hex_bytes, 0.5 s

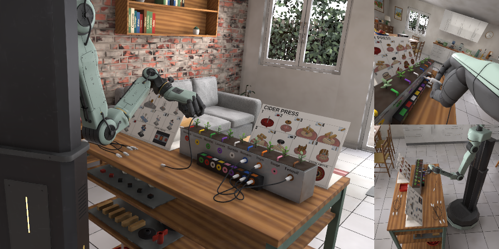R 63 369 1396, 48 88 5, 70 -36 -61, 0, tips 23 42 128, 25 66 130, 8 54 76, -13 52 68. Base. Camera 1468, 2 28 96, 100 -5 0

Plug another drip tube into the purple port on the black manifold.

637A65CFF8716F8948FFF800800800800800800800800800800800800800800800
